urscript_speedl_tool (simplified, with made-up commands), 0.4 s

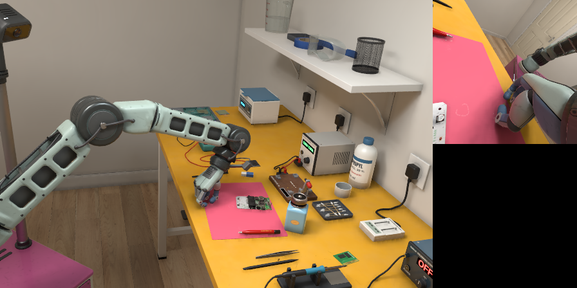R 17 703 1104, 1 100 0, -72 0 -70, 6, tips 14 26 90, 15 53 91, 6 37 62, -8 35 53, -18 33 47. Camera 702, 3 41 91, 100 -6 0

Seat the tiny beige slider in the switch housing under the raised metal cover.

speedl(in_tool([-0.004, 0.000, -0.014, 0.00, 0.00, 0.00]), a=5)
rq_move(235)
set_thumb([0.000, 0.000, 0.000])
set_index([0.000, 0.000, 0.000])
set_middle([0.000, 0.000, 0.000])
set_ring([0.000, -0.001, 0.002])
set_little([-0.002, 0.000, 0.006])
